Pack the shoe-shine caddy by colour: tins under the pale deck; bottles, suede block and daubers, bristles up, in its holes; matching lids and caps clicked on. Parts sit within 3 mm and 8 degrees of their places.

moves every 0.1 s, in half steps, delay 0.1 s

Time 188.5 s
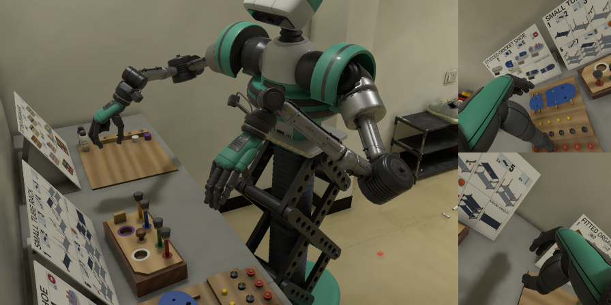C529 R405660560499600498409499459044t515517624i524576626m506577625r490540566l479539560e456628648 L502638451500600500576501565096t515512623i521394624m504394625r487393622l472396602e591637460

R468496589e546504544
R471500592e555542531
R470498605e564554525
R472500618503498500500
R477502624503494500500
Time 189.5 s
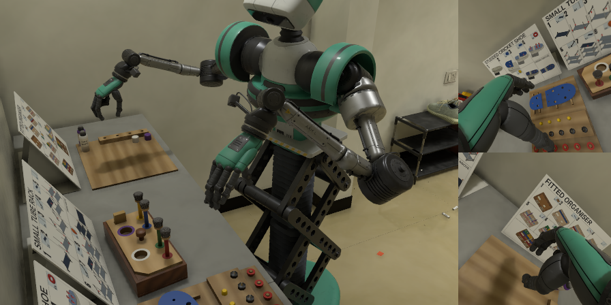C529 R393660615499600499413499451044t515517624i524576626m506577625r490540566l479539560e483637664 L502638451500600500576501565096t515512623i521394624m504394625r487393622l472396602e591637460

R506506607501478499500
R506516592503480500500
R507542579503482500500
R508566572501482499500e519506503
R512584573501482499500
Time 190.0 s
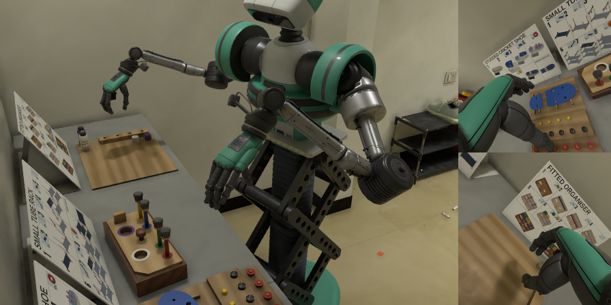C529 R394666640500600499423499436044t515517624i524576626m506577625r490540566l479539560e490639665 L502638451500600499576501565096t515512623i521394624m504394625r488393622l472396602e591637460

R514590577501480501500
R515592578501480501500
R518594578500480500500
R518592578501480499500
R518586573503480500500
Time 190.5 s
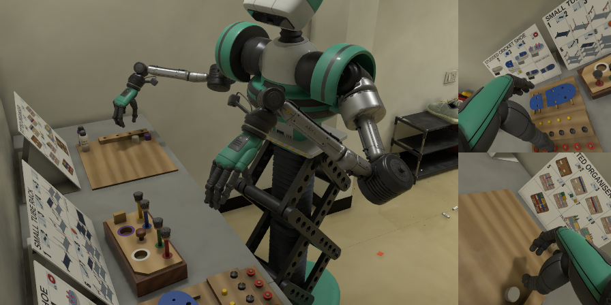C529 R398689659500600499435499424044t515517624i524576626m506577625r490540566l479539560e492642664 L502638451500600499576501565096t515512623i521394624m504394625r487393622l472396602e591637460

R516572560503484500500
R514554542501488501500
R505526521
R502508507
R500498500
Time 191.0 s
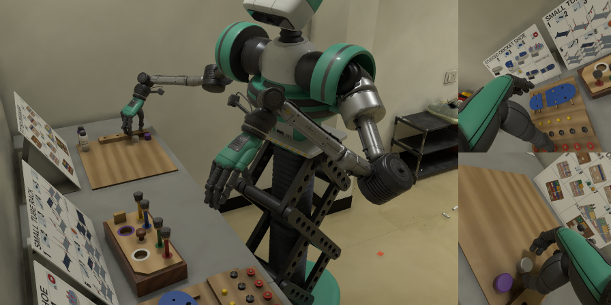C529 R400702670500600500444499417044t515517624i524576626m506577625r490540566l479539560e487642662 L502638451500600499576501565096t515512623i521394624m504394625r487393622l472396602e591637460

hold
hold
R499502499501490499500
R497506497501476499500
R497520497500476500500
